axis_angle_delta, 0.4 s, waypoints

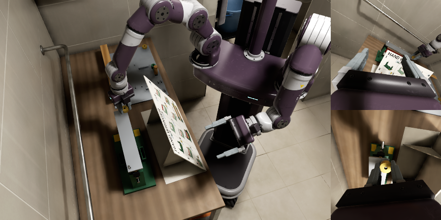R 396 -406 222, 1 0 -100, -90 43 0, 29. L 447 16 344, 62 -71 -32, -63 -70 34, 94. Base. Camera 942 119 1170, -52 -31 -80, -47 88 -3

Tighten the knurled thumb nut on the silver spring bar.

right position: -0.2 -0.1 0.1; rotation: 0.00 0.00 -1.00 49.8; gripper: 2.2
left position: 0.0 0.0 0.1; rotation: -0.30 -0.96 -0.02 0.1
base: 0.0 0.0 0.0
